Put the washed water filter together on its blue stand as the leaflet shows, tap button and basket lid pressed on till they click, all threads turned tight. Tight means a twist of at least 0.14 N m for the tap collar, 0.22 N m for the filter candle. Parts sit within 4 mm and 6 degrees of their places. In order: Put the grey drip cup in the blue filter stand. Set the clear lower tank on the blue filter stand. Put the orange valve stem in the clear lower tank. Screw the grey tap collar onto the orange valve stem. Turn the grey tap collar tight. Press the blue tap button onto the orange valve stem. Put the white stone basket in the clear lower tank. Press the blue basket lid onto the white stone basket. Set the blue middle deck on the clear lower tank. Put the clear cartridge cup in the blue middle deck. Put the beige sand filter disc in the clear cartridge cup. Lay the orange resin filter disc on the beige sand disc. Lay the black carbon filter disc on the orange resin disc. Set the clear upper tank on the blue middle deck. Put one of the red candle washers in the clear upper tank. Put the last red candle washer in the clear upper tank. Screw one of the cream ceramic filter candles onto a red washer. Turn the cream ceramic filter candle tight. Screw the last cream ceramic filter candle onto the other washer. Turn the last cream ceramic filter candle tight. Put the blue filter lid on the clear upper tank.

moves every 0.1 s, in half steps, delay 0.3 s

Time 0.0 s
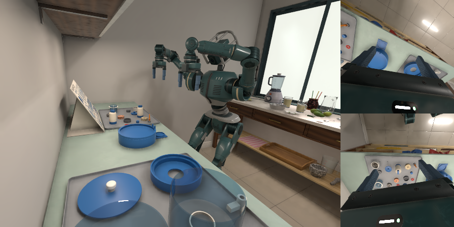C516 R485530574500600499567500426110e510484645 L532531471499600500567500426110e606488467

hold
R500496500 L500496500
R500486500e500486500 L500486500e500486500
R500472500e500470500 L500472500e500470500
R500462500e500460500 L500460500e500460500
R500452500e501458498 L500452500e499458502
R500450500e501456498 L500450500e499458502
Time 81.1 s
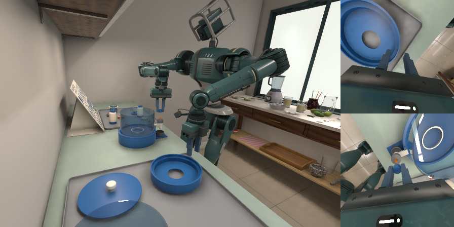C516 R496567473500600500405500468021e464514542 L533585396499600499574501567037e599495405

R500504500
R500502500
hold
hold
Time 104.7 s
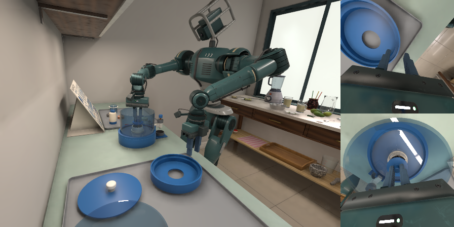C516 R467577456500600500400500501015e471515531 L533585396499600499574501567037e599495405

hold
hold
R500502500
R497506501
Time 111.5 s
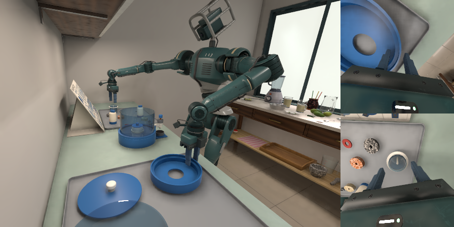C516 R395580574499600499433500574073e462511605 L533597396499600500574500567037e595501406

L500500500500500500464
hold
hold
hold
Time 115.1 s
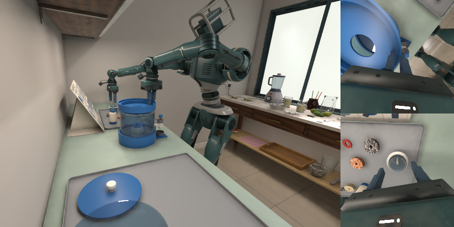C516 R395580574499600499433500574073e462511605 L483556471499600501574500567015e545482433

hold
hold
hold
L498500499498498504500
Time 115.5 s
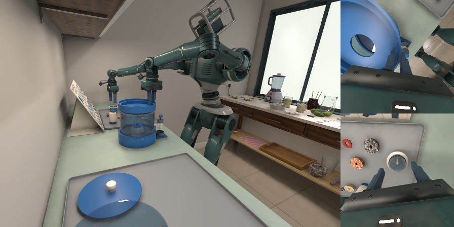C516 R395580574499600499433500574073e462511605 L483556471499600501574500567015e545482433

L501504498
L503508499
L500508500499500502500
L500506500
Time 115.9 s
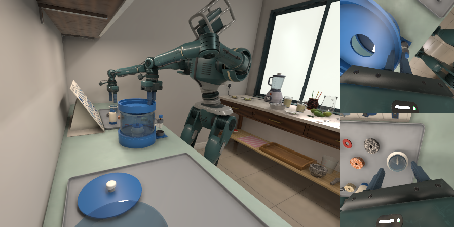C516 R395580574499600499433500574073e462511605 L483557471498600500573501568015e545482433

L500506500
L500508500497500501500
L498508499
L498508499
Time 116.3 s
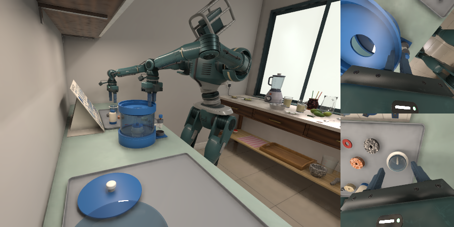C516 R395580574499600499433500574073e462511605 L483559471498600500573501568015e545483432

L498506499
L500504500
L500504500
hold
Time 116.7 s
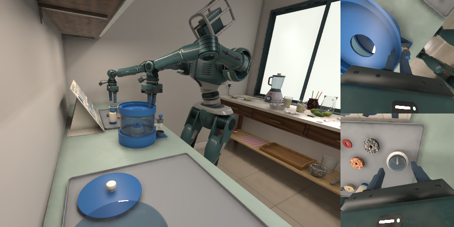C516 R395580574499600499433500574073e462511605 L483561470498600499573502568015e544484433

L500498500
hold
hold
hold
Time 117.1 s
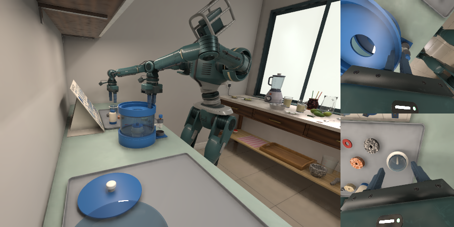C516 R395580574499600499433500574073e462511605 L483561470498600499573502568015e544484433

hold
hold
R502500501500510500500 L500500500500500500518
R502500501500520500500 L500498500
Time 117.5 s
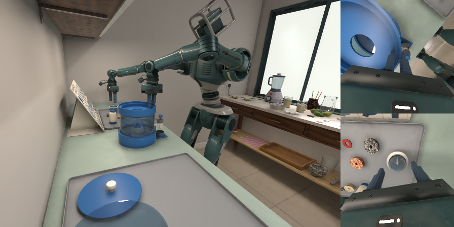C516 R395580574499600499433500574073e462511605 L483561470498600499573502568015e544484433

R501502503500524500500 L500480500
R501504503500522500500 L502460496
R502510501500512500500 L516452479500498500500
R502514501 L531456456500496500500
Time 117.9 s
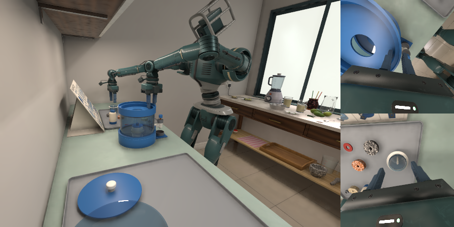C516 R395580574499600499441500581073e462511605 L483560470498600500573501568031e544484433

R501512498 L546474434500494500500
R500508500 L555494421501490498493
R500504500 L561506415501490498500
L561508415501492498500
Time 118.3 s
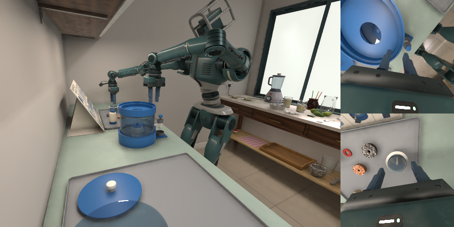C516 R395582575499600499447501585073e463512605 L489550461498600499571502570033e553478425

L558510416501492498500e575502459
L557512417500490500500e574504465
L558514416500488500500e576508469
L561514415499490497500e574510474
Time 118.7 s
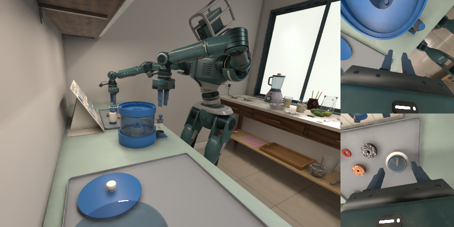C516 R395583575499600499447500585073e463512605 L501551445498600500567501574026e566479417

L558514416499490497500e571512480
L558514416500490500500e570514484
L558514416500490500500
L560514417498490499500
